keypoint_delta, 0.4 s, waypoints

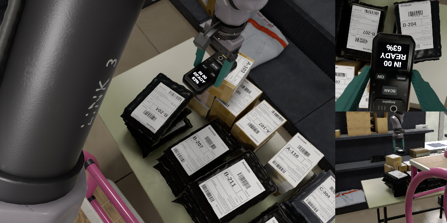R 114 575 395, -11 99 -9, -64 0 77, 64. Camera 901, 2 90 44, 100 -2 0

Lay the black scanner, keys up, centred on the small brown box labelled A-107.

R625535447494501508507501492
